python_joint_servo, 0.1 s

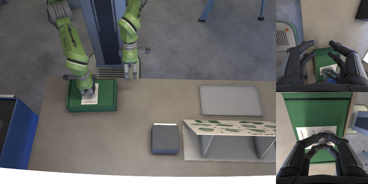R joints -23 1 56 47 50 -134 -110, 502 -15 910, -4 -1 -100, -100 -5 4, 0, tips 19 -3 145, 18 7 146, -18 6 146, -18 -4 145. L joints -4 -38 58 98 134 126 -38, 435 182 954, 31 1 -95, 95 5 31, 37, tips 19 26 146, 18 -27 147, -18 -27 147, -18 26 147. Torso joints 770. Base. Camera 1014 228 1898, -45 -1 -89, -2 100 0
right.servo_j([-0.402, 0.010, 0.979, 0.818, 0.877, -2.337, -1.923])
right.gripper.move(0.000)
right.move_thumb(0.019, -0.003, 0.145)
right.move_index(0.018, 0.007, 0.146)
right.move_middle(-0.018, 0.006, 0.146)
right.move_ring(-0.018, -0.004, 0.145)
left.servo_j([-0.070, -0.655, 1.016, 1.714, 2.333, 2.196, -0.666])
left.gripper.move(0.037)
left.move_thumb(0.019, 0.026, 0.146)
left.move_index(0.018, -0.027, 0.147)
left.move_middle(-0.018, -0.027, 0.147)
left.move_ring(-0.018, 0.026, 0.147)
torso.move(0.770)
base.move(0.000, 0.000, 0.000)

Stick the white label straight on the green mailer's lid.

right.servo_j([-0.427, -0.142, 1.058, 0.927, 0.874, -2.341, -1.897])
right.move_thumb(0.019, -0.005, 0.144)
right.move_index(0.018, 0.004, 0.144)
right.move_middle(-0.018, 0.003, 0.144)
right.move_ring(-0.018, -0.004, 0.144)
left.servo_j([-0.071, -0.660, 1.015, 1.719, 2.332, 2.195, -0.664])
left.gripper.move(0.036)
